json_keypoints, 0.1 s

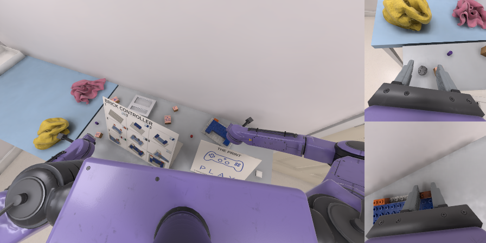R 453 -273 38, 50 -29 -82, -50 -87 0, 30. L 249 572 83, 34 61 -72, 88 -48 0, 58. Base. Head 8 64. Camera 111 9 766, 43 6 -90, 14 -99 0
{"right": {"points": [393.4, -238.3, 135.8, 465.8, -250.9, 37.6, 440.5, -294.6, 37.5]}, "left": {"points": [208.6, 499.1, 169.2, 283.1, 553.7, 83.3, 214.9, 591.1, 83.2]}, "base": [0.0, 0.0, 0.000], "head": [0.141, 1.118]}

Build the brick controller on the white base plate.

{"right": {"points": [393.4, -237.9, 131.8, 458.2, -263.6, 33.6, 448.2, -280.9, 33.6]}}
